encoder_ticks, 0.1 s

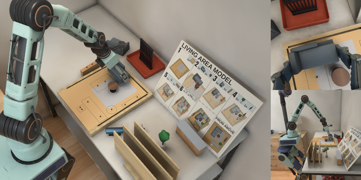R joints -26 29 -12 118 -11 14 33, 542 105 72, 37 -4 -93, -10 -99 1, 105. Torso joints 305. Base. Camera -66 -618 1143, 43 43 -79, 72 -70 1
1754,2373,1915,3387,1918,2211,2423,105,305,0,0,2048

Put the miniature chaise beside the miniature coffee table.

1756,2375,1917,3391,1918,2204,2421,95,306,0,0,2048
